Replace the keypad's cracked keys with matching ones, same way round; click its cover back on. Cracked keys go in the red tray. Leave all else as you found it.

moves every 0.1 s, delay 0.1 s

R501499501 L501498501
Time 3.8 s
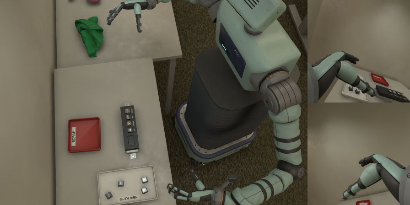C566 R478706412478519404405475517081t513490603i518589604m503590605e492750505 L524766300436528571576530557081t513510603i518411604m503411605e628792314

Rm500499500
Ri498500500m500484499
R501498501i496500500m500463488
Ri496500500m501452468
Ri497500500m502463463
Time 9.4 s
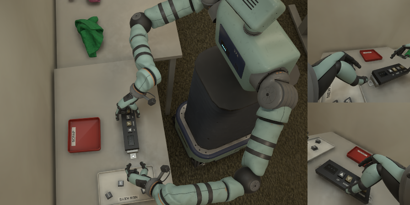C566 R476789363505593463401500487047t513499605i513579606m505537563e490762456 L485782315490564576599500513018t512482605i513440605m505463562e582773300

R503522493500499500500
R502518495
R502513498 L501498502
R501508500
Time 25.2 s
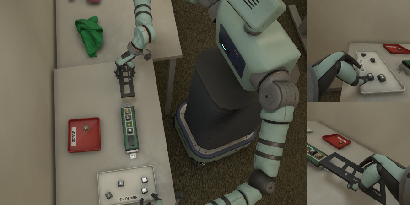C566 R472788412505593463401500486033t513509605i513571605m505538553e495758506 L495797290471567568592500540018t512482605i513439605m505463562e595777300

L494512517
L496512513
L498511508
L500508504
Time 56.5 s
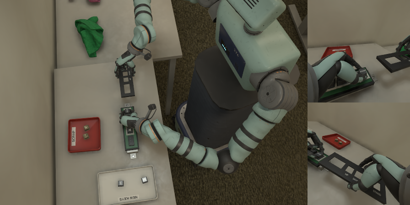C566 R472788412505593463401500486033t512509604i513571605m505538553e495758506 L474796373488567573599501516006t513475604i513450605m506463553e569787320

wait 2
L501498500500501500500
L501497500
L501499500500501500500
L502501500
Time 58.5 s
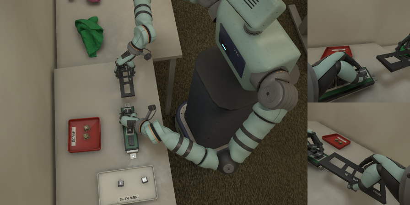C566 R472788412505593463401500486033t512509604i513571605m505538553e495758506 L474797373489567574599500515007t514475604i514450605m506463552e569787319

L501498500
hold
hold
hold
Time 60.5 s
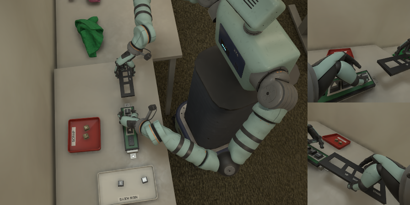C566 R472788411505593463401500486033t512509604i513571605m505538553e495758505 L475789368489567573599500515018t513482604i513440606m505464562e570783315

R503498483 L510491455501500500500
R504498472 L511493452
R505498462 L511492452501501500500
R505498454 L511493453e513493489
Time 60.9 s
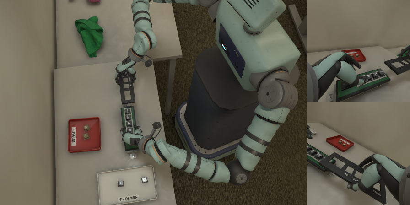C566 R473788400506593463401500486033t512509604i513571605m505538553e491761493 L479786347489566574599500514018t513482604i513440606m505464562e578778306

R505498450 L511493453501500500500
R506497450499501500500 L510493453501500500500
R507497451 L510493456
R507497450 L509493461
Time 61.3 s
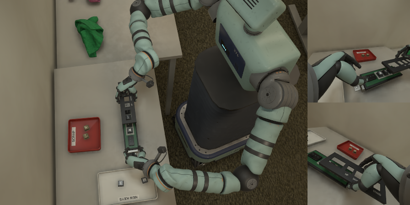C566 R475788377506593463401501487033t512509604i513571605m505538553e489763470 L483784326489565576599500514018t513482604i513440606m505464562e582774302

R506500454 L508494469500500500500
R504505464 L505496480
R503509477 L503497489500500500500
R502510490
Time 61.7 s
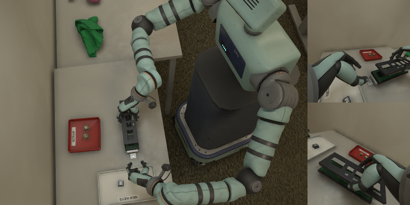C566 R476790361506593463401501487033t512509604i513571605m505538553e491763455 L485783316489564576599500514018t513482604i513440606m505464562e584772300

R500508499
hold
R501500502
L501498501
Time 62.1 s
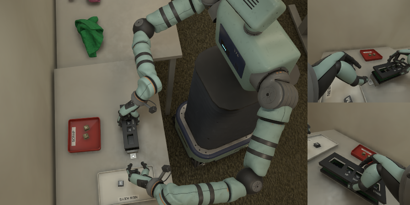C566 R476793359505592462401500487033t512509604i513571605m505538553e492765453 L486782315489564576599500514018t513482604i513440606m505464562e584772300

hold
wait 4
R500498502 L500498502
L500498503
hold
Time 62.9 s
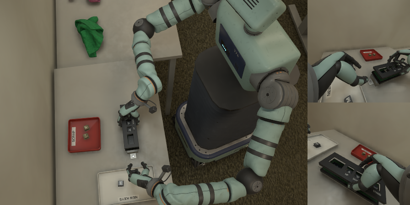C566 R476793359505592462401500487033t512509604i513571605m505538553e492765453 L485782315489564576599500514018t513482604i513440606m505464562e583772300

hold
hold
R501502502 Lt500502500i500497499
R501505503499499500500
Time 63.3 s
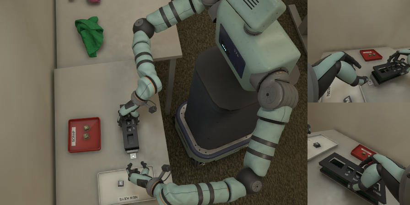C566 R476793359505592462401500487033t512509604i513571605m505538553e492765453 L485782316489564576599500514018t513482604i513440606m505464562e583772300

R501504502 L499499506i500498500
R501503502 L498500514501500500500
R500502502 L496501524502500501500t500501500
R500501502 L493502534503500501500
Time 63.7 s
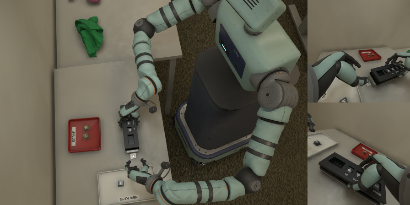C566 R476796360506592462401500486033t512509604i513571605m505538553e492766454 L485783320489563577599500514021t513484604i513437605m505463563e583772300

R501500501 L491504542503500500500
R501500501 L491505546503500500500
R501501501 L490504548504500501500
R501501501 L491505547504500501500e487516518
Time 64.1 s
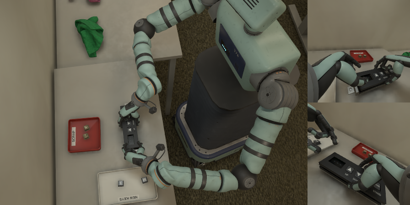C566 R476797360506592462401500486033t512509604i513571605m505538553e493767454 L480785338489559580599500514021t513484604i513437606m505463563e581777304

R500501501 L493509537503500501500
R500501502 L495514526502500501500
R501500501 L498513515
R501499501 L500510507
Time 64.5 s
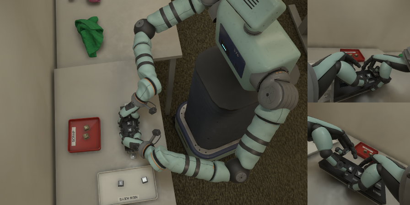C566 R476798360506592462401500486033t512509605i513571605m505538553e493767454 L477791353488556582599500514021t513484604i513437606m505463563e577784312

L501505503
hold
hold
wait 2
L501502501
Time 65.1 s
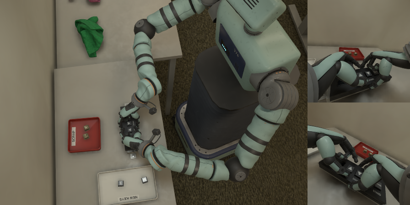C566 R476798360506592462401500486033t512509605i513571605m505538553e493767454 L477793354488556582599500514021t513484604i513437606m505463563e577785312

L501505501
L500506501
R501499502 L500505501
R501500502 L501505502
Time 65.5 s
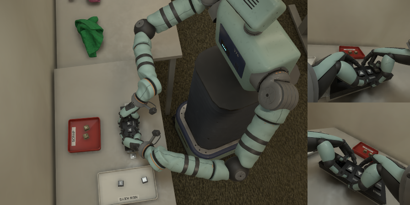C566 R476798360506592462401500486033t512509605i513571605m505538553e493767454 L477795353488556582599500514022t514484604i513437606m505463563e577786313

Re498498500 L501506502
R500500501 L501507502t498500500
R500501501 L500508502t497501500
Lt496501500
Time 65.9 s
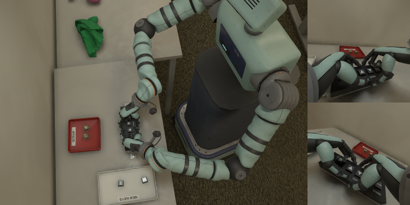C566 R476799360505592462401500486033t512509604i513571605m505538553e492767454 L477796353488555583599501514021t516484604i515437606m505463563e578787314

Lt495501500
Lt494501500
Lt493501500i497500499
Lt492504500i496496499
R500499502 L501501503t492506500i496494499
L501494502t491507500i495494499
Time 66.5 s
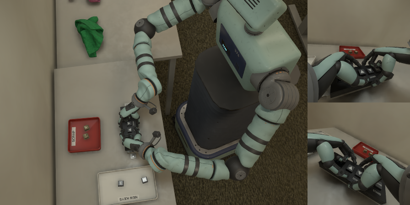C566 R476799360506592462401500486033t513509604i513571605m505538553e492767454 L477796353488555583599501514022t515484604i514436605m505463563e577787313

R500498502 L502481496t492509500i496494500
R501497502 L504470487498500499500t494507500i499497500
R501496502 L508475471497500499500t502501500i501501501
L511484457497500500500t505498500
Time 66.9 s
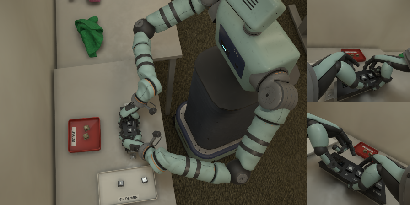C566 R476798360506592462401500486033t513509604i513571605m505538553e492767454 L478788348489557581599500514033t507492604i511430605m505463563e577783310

L512489452496500500500t505497500i502502500
L512490453496500499500i501501500
L511490457496500499500
L510491463496500500500
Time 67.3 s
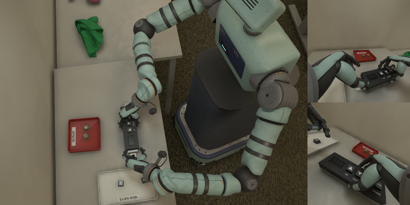C566 R476798360506592462401500486033t512509604i513571605m505538553e492767454 L483784324489562578599500514029t512490604i512432605m505463563e583774301

L507494474
L504496485
L502497494499500500500
hold
